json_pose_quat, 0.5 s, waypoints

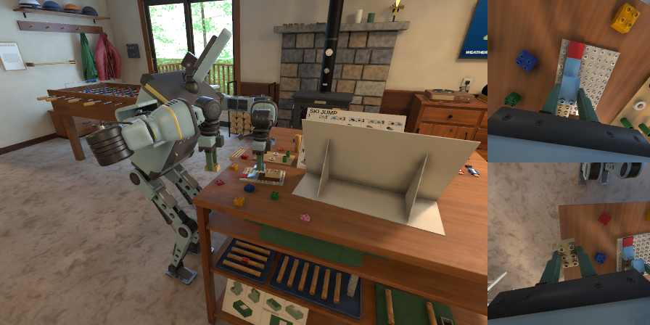R 401 -284 149, 1 1 -100, -19 98 1, 30. L 508 -67 71, 0 1 -100, -16 99 1, 31. Base. Camera 829 -972 540, -36 83 -43, 92 40 0
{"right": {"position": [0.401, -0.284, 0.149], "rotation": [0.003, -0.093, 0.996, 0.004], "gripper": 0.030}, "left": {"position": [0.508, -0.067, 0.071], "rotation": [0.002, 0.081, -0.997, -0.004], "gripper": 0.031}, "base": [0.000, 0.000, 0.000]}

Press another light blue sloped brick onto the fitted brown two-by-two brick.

{"right": {"gripper": 0.000}, "left": {"position": [0.510, -0.067, 0.064], "rotation": [0.001, 0.090, -0.996, 0.000], "gripper": 0.000}}
